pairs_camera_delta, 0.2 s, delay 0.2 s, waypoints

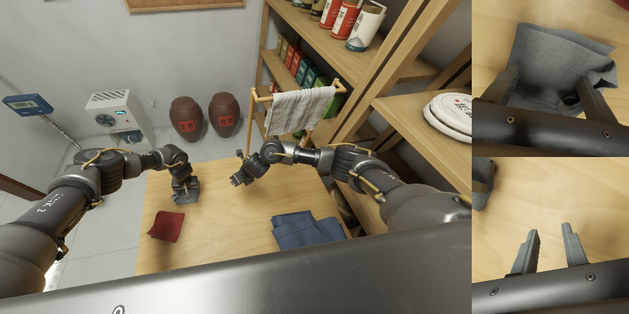R 1 106 796, -35 37 86, 75 -45 49, 30. L -237 177 865, -7 59 80, -99 8 -14, 75. Base. Head -9 54. Camera 1624, 0 -58 -81

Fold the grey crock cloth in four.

R: position x=+1 y=+0 z=+0 | L: position x=-6 y=+2 z=+1 rotation rx=-0.1 ry=-0.2 rz=+0.0 grip=+8 | base forward=+0 left=+0 turn_left=+0.0 | head pan=-0.1 tilt=+0.0
